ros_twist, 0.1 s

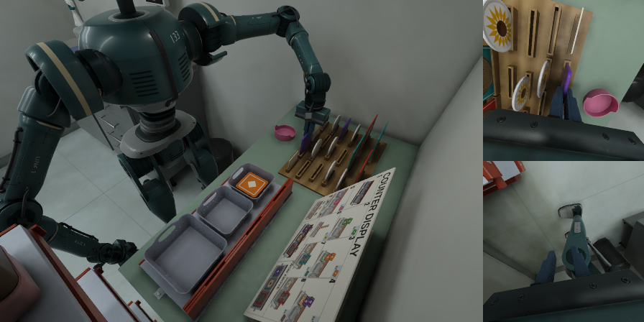R 114 -315 565, -7 41 -91, -100 2 8, 30. L 402 381 924, 0 0 -100, -100 -9 0, 5. Base. Camera 715 -307 1509, -50 50 -71, 73 68 -3

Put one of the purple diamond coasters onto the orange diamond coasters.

right_twist: {linear: {x: 0.000, y: 0.000, z: 0.000}, angular: {x: 0.00, y: 0.00, z: 0.00}}
right_gripper: {position: 0.030}
left_twist: {linear: {x: -0.005, y: -0.034, z: 0.228}, angular: {x: 0.00, y: -0.02, z: 0.16}}
left_gripper: {position: 0.000}
cmd_vel: {linear: {x: 0.000, y: 0.000}, angular: {z: 0.00}}
